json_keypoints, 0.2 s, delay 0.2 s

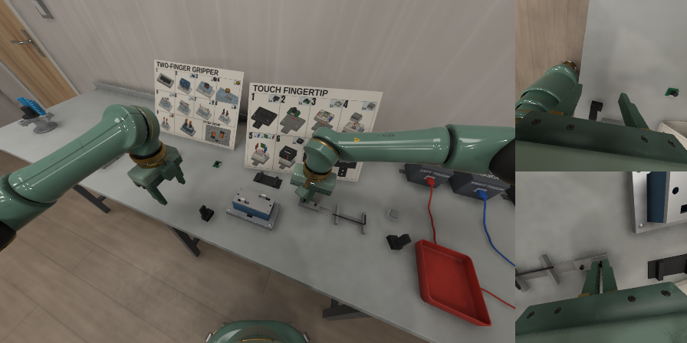R 478 -151 36, 0 1 -100, 38 93 1, 7. L 463 241 102, 0 0 -100, 92 -38 0, 66. Base. Head 0 48. Camera 173 0 503, 67 0 -75, 0 -100 0
{"right": {"points": [477.4, -151.9, 155.9, 472.8, -163.4, 35.8, 482.8, -138.8, 36.0]}, "left": {"points": [462.9, 240.4, 221.7, 502.9, 223.9, 101.7, 423.1, 257.1, 101.7]}, "base": [0.0, 0.0, 0.000], "head": [-0.001, 0.840]}

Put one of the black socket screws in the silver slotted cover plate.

{"right": {"points": [467.8, -125.3, 224.4, 466.2, -133.9, 104.3, 470.5, -114.3, 104.5]}, "left": {"points": [462.7, 240.5, 221.9, 502.8, 224.0, 102.0, 423.0, 257.2, 101.9]}, "head": [0.000, 0.841]}
